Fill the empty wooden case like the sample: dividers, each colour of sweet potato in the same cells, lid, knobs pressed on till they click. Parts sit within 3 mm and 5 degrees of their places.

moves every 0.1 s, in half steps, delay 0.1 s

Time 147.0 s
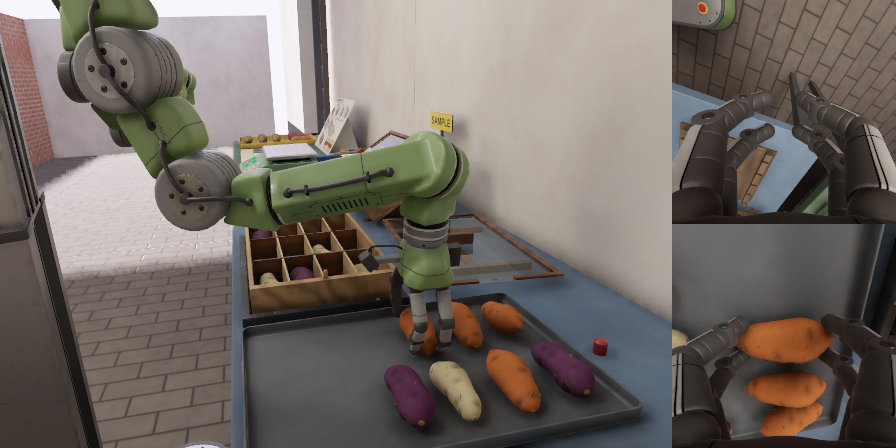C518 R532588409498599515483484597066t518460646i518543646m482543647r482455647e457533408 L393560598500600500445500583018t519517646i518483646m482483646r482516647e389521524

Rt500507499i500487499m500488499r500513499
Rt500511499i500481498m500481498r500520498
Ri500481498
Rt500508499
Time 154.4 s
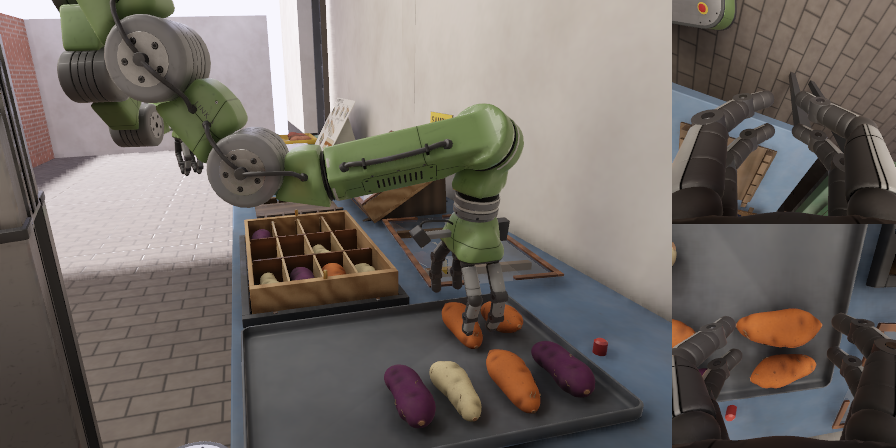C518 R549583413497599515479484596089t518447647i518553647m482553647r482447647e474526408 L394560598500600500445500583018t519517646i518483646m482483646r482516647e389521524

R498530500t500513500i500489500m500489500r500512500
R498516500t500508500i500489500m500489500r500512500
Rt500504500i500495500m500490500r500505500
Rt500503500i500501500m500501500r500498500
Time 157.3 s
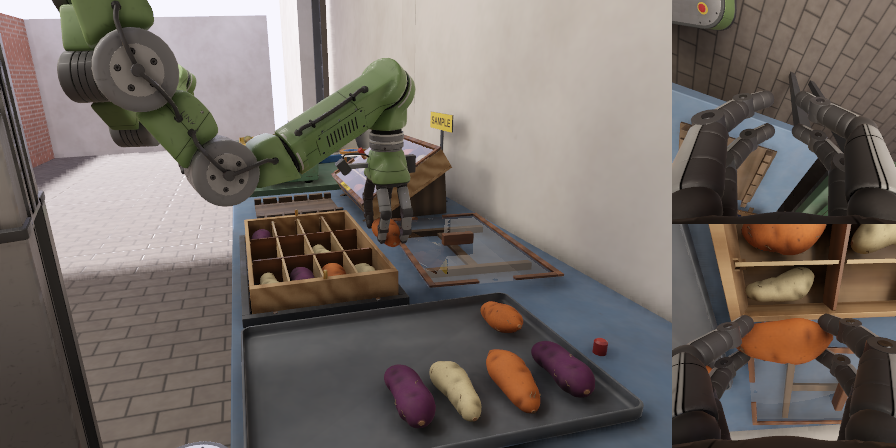C518 R522566464499600504479496598059t519465646i518539646m482539646r482456646e459529427 L394560598500600500445500583018t519517646i518483646m482483646r482516647e389521524

R449504596496500500500
R452508592496500500500
R456510582
R469516557500500500500
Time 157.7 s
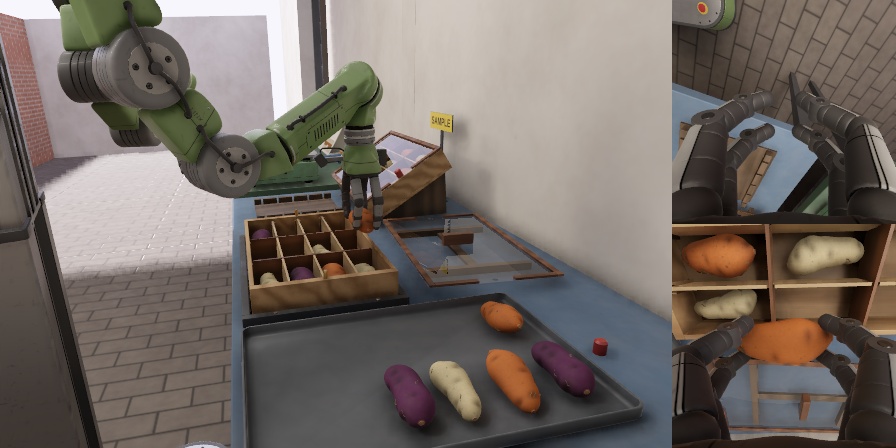C518 R513566482500600500479500598059t519465646i518539646m482539646r482456646e458528433 L394560598500600500445500583018t519517646i518483646m482483646r482516647e389521524

R481520532
R493514511
R498506502
hold
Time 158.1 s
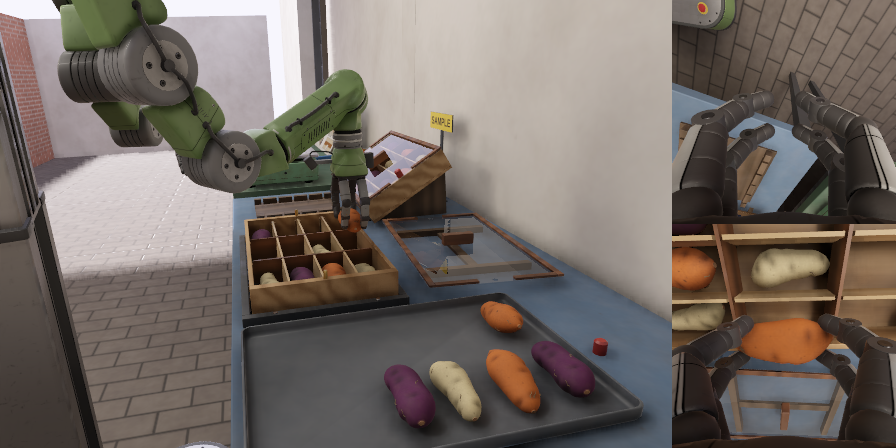C518 R509570491500600500479500598059t519465646i518539646m482539646r482456646e458528437 L394561598500600500445500583018t519517646i518483646m482483646r482516647e389521524

hold
R498522498
R498546498
R498562496500502498500
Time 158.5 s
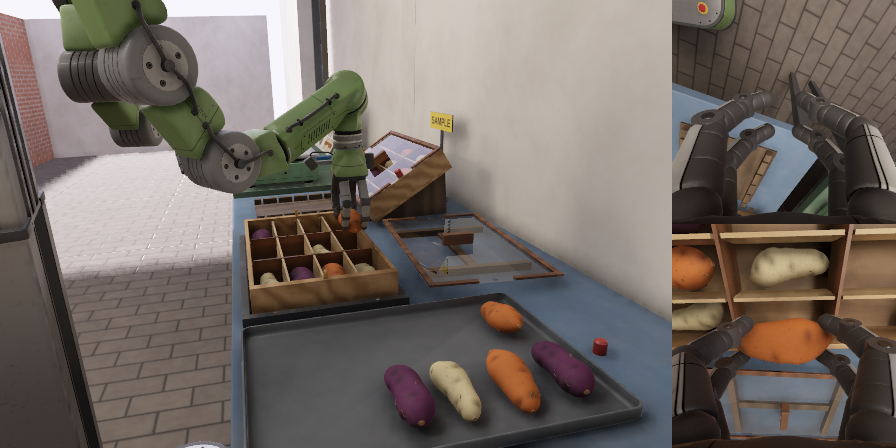C518 R509571491500600500479500598059t519465646i518539646m482539646r482456646e457528437 L393560598500600500445500583018t519517646i518483646m482483646r482516647e389521524

R500560498
R500550498
R500536498i500485498
Rt499503500i500490499m500490499r500514499
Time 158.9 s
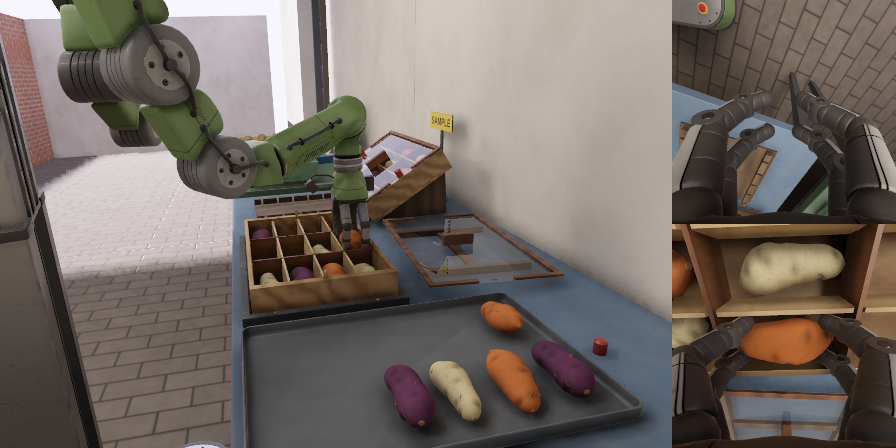C518 R509582491500600500480500598059t519465646i518539646m482539646r482456646e456530435 L394560598500600500445500583018t519517646i518483646m482483646r482516647e389521524

R498504498t499496501i500498500m500498500r500506500
R498498498t499492501i500504500m500504500r500501500
R498494498t499492500i500504500m500505500r500501500
R500490496t499492500i500504500m500504500r500501500
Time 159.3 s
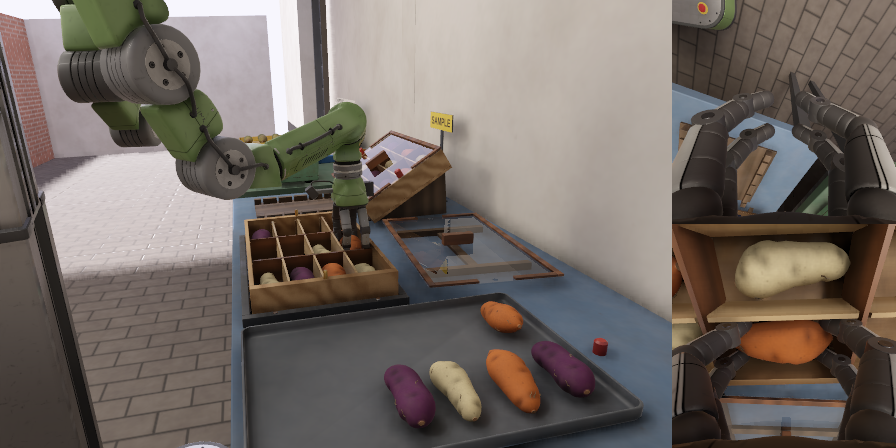C518 R509584491501600500480500598063t519462647i518541646m482541646r482456647e456530435 L393561598500600500445501583018t519517646i518483646m482483646r482516647e389521524

R500490498t500496500
R498494498t500499500i500501500m500501500
R498498500t500501500
Ri500499500
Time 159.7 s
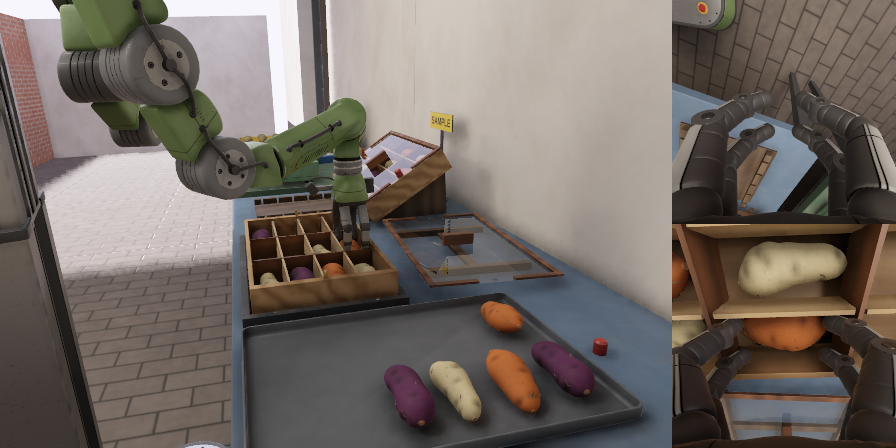C518 R509582490501600500480500598074t518455647i518544646m482544646r482456647e456530435 L394560598500600500445500583018t519517646i518483646m482483646r482516647e389521524

hold
hold
hold
R500484498
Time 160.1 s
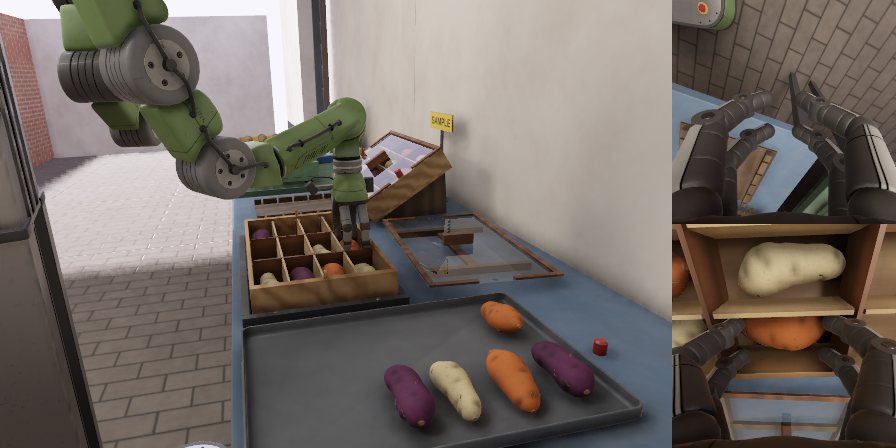C518 R509582490501600500480500598072t518456647i518544646m482544646r482457647e456530435 L394561598500600500445500583018t519517646i518483646m482483646r482516647e389521524

R500466496t500498500i500503500m500503500r500497500
R505452490t500492500i500509500m500508500r500491500
R514446479498500500500t500492500m500508500r500491500
R534454455m500506500
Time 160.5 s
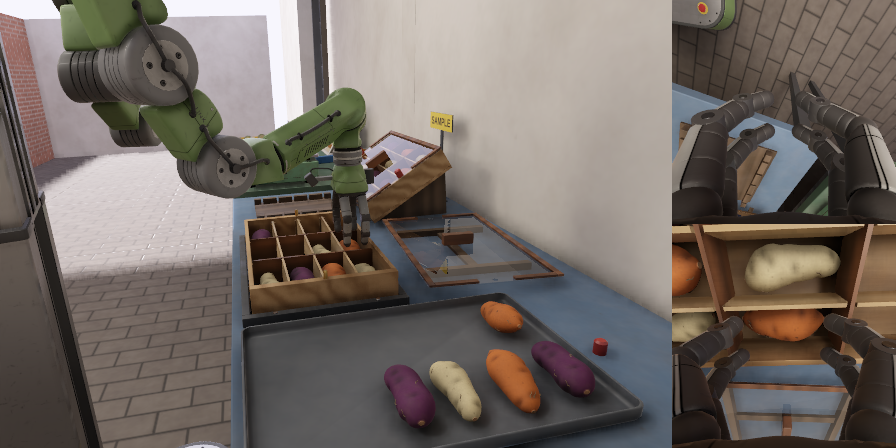C518 R509576490501600500480500598078t518453647i518547646m482547647r482454647e456529435 L394561598500600500445501583018t519517646i518483646m482483646r482516647e389521524

R552466430496500500500
R564484415494500499500
R570492410492500499500
R571500408492500499500
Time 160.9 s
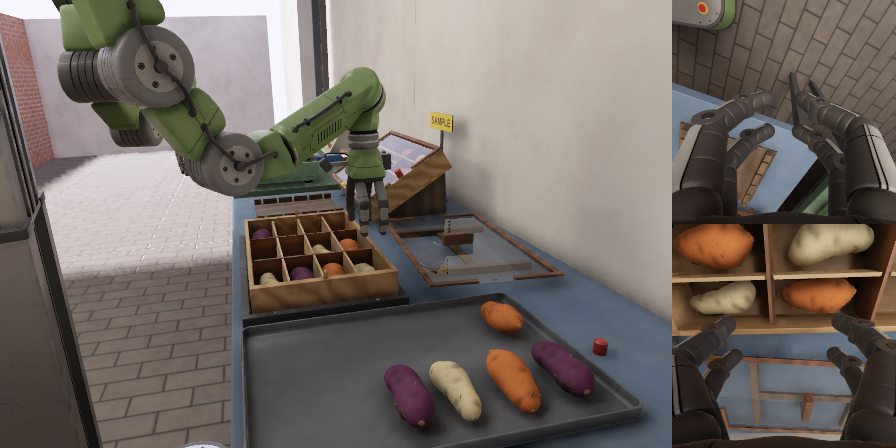C518 R519568478501600498480502598089t518448647i518552646m482553647r482448647e460528433 L393561598501600500445501583018t519517646i518483646m482483646r482516647e389521524

R571502408494502499500
R571502408494502497500
R573500408494500497500
R570502410492500497500
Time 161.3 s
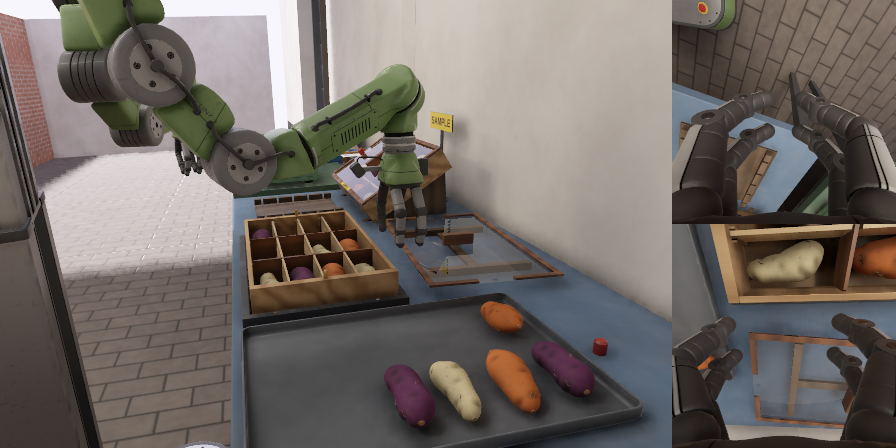C518 R536568456501600494481506598089t518448647i518552646m482553647r482447647e469526427 L394560598501600500445501583018t519517646i518483646m482483646r482516647e389521524

R570500410
R568502410494500497500
R571502408494500497500
R570506410492502497500
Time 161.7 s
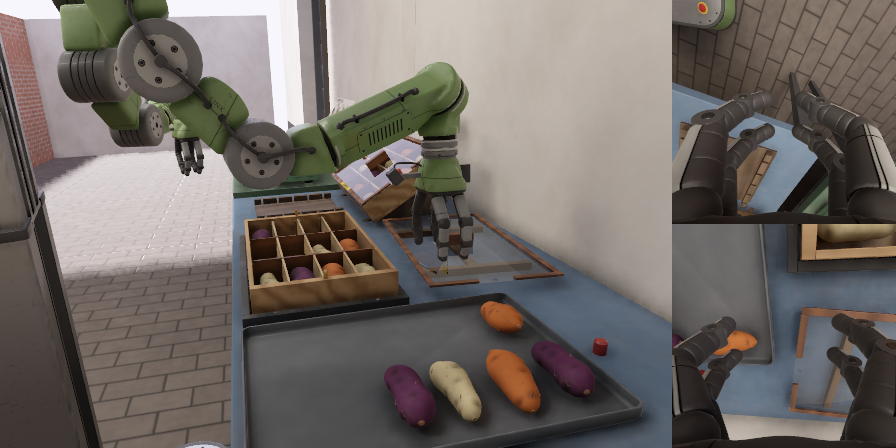C518 R549568440502600490481510598089t518448647i518552646m482553647r482447647e475523424 L394560598501600500445501583018t519517646i518483646m482483646r482516647e389521524

R568510412
R559522423494500497500
R548532438494500497500
R527538464
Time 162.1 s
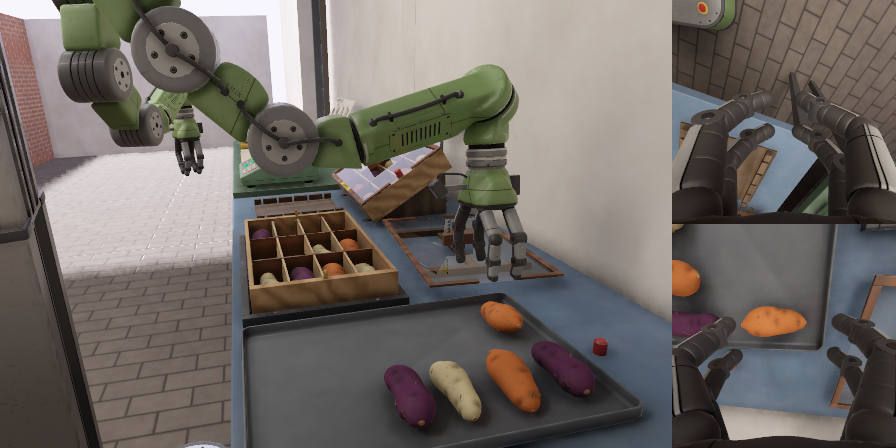C518 R563570422502599487481514597089t518448647i518552646m482553647r482447647e485517419 L394560598501600500445500583018t519517646i518483646m482483646r482516647e389521524

R509538487
R500526500
hold
hold
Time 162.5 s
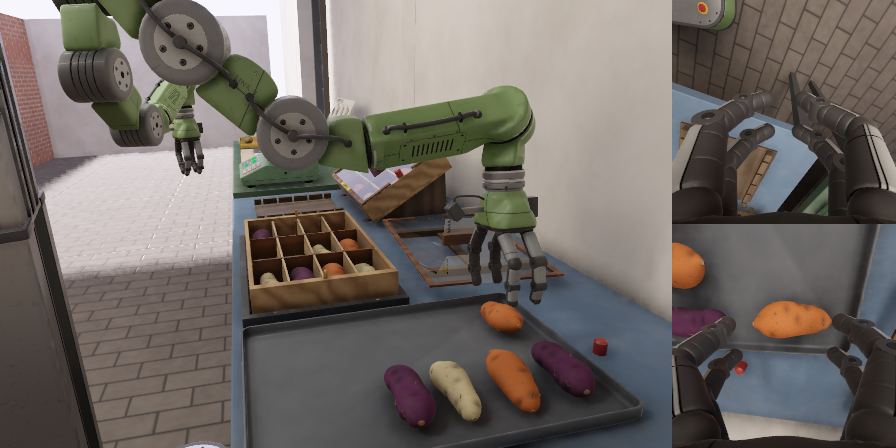C518 R566577417503599485481515597089t518448647i518552646m482553647r482447647e488516418 L394560598500600500445500583018t519517646i518483646m482483646r482516647e389521524

R498502500
R498504500
R498514498
R498528498
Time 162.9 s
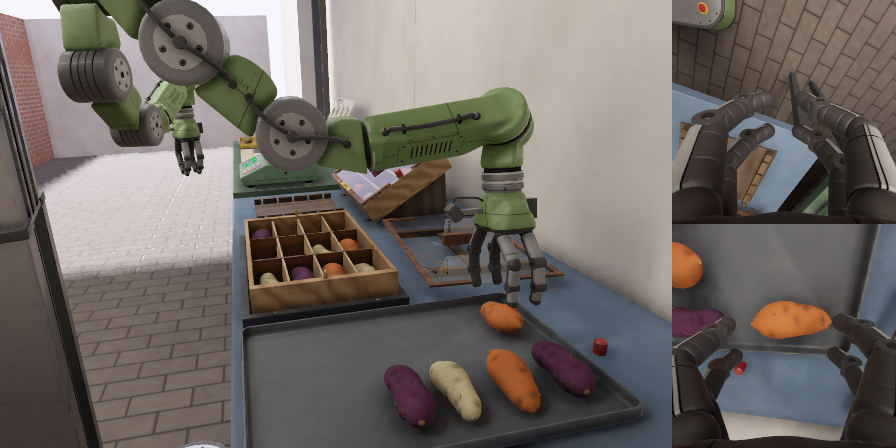C518 R566578418503599485482516597089t518448647i518552646m482553647r482447647e488516418 L394560598500600500445500583018t519517646i518483646m482483646r482516647e389521524

R498542498
R498548498t500507500i500497500m500497500r500503500
R498542500t500512500i500491500m500491500r500508500
R498528500t500514500i500487500m500488500r500512500
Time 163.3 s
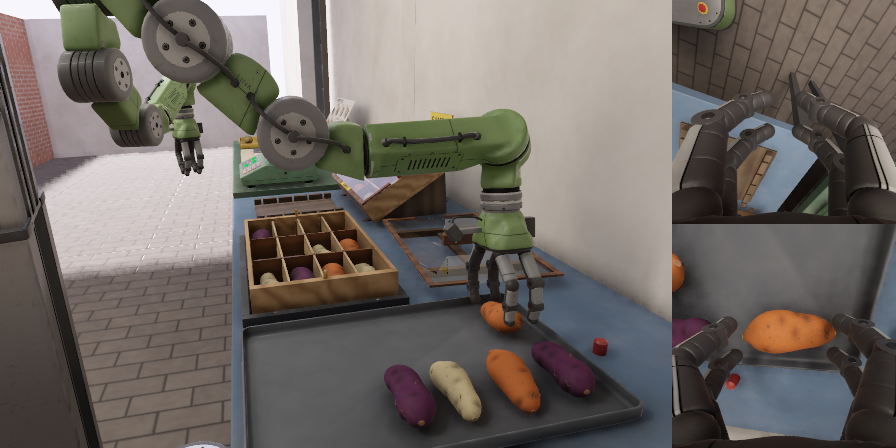C518 R566586417503599485482516597084t518451647i518551646m482551647r482449647e488516418 L394560598500600500445500583018t519517646i518483646m482483646r482516647e389521524

R498516500t500508500i500487500m500488500r500512500
Ri500499500m500495500r500505500
R498504498t500490500i500501500m500495500r500499500
Rt500501500i500497500m500497500r500503500
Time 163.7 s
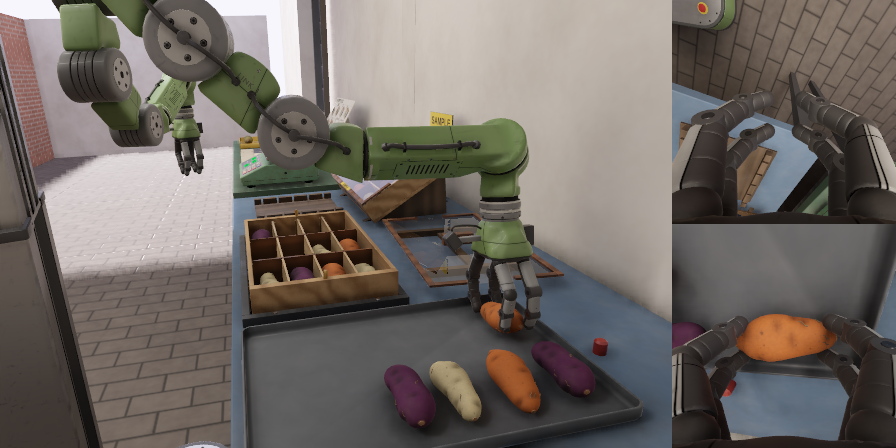C518 R566588418503599485482515597069t518459647i518544646m482542647r482456647e489515418 L393560598501600500445500583018t519517646i518483646m482483646r482516647e389521524

Rt500507499i500489499m500490499r500510499
Rt500515498i500482498m500484498r500517498
Rt500514498i500480498m500482497r500519498
Ri500479498m500485498
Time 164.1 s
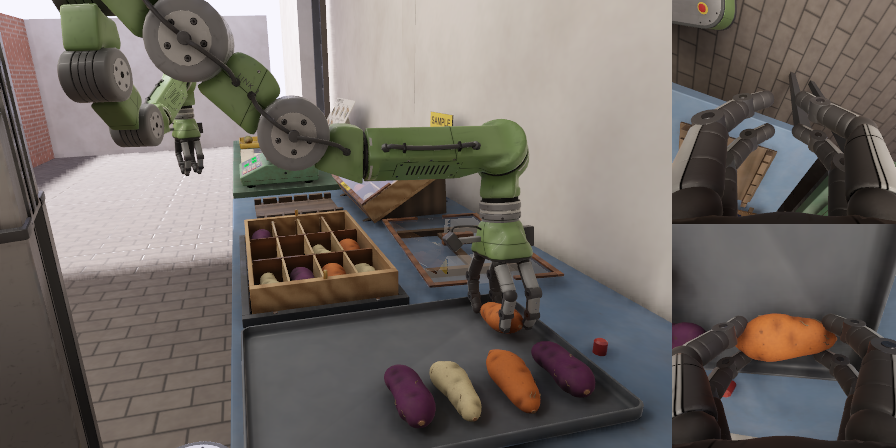C518 R566589417503599485482515597067t519460646i518543646m482537646r482459646e489516418 L394560598500600500445500583018t519517646i518483646m482483646r482516647e389521524

Rt500511499
Ri500481498
R498500500
R498484500
R500462500
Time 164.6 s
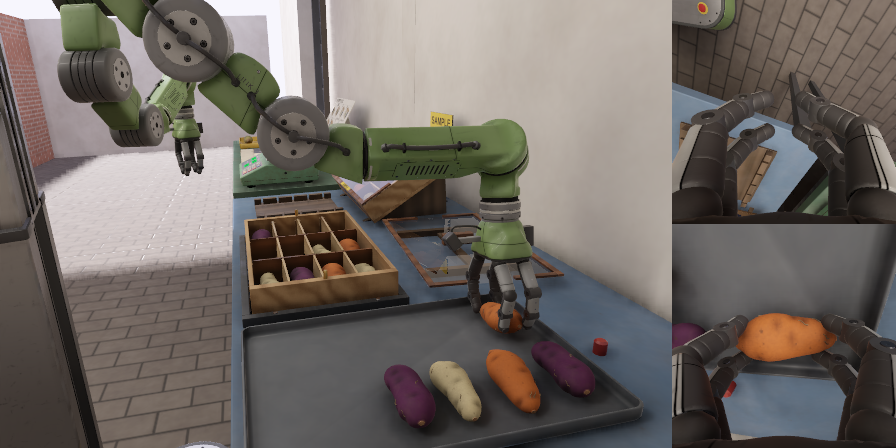C518 R566588417503599485482515597066t519460646i518543646m482536646r482459646e488516418 L394560598500600500445500583018t519517646i518483646m482483646r482516647e389521524

R498434500
R490418503
R466418519502500500500
R443432535504500502500
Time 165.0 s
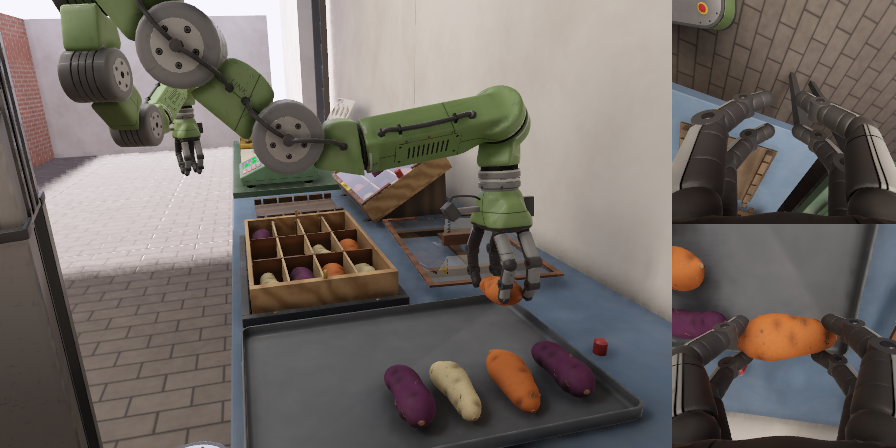C518 R565574418504599485482515597066t519460647i518543646m482536646r482460646e487517418 L394560597500600500445500583018t519517646i518483646m482483646r482516647e389521524

R419456549504500502500
R406474558504500502500
R398492561504500502500
R396498561506500503500
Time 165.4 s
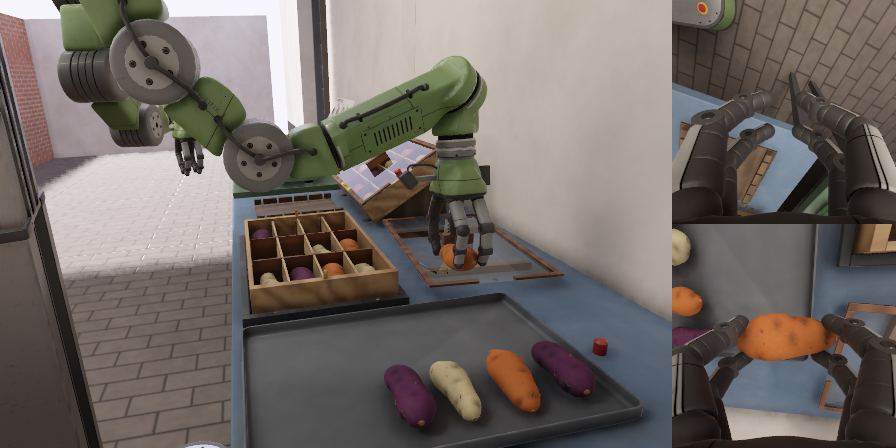C518 R548566429504599488481513597066t519460647i518543646m482536646r482460646e475523420 L394560598500600500445500583018t519517646i518483646m482483646r482516647e389521524

R398502561
R398504561506500503500
R398504561
R398504561504498504500
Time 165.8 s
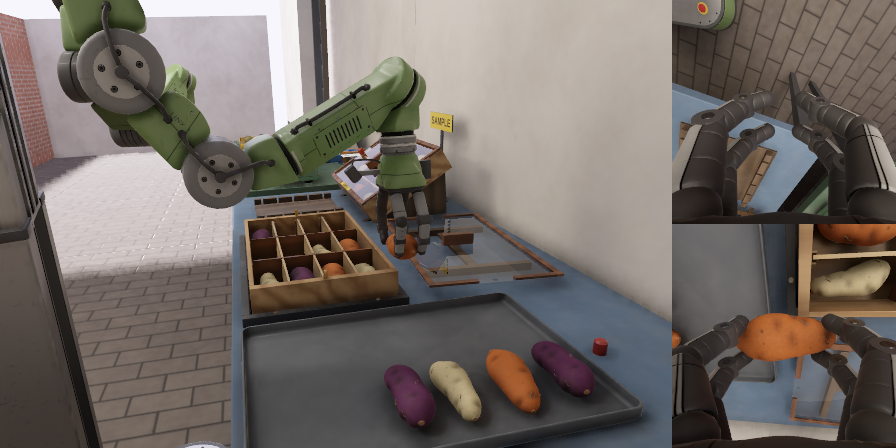C518 R527566441503600491481509598066t519460647i518543646m482536646r482460646e460529421 L394560598500600500445500583018t519517646i518483646m482483646r482516647e389521524

R398504563506498505500
R398504563
R398504561506500503500
R396504561506500503500
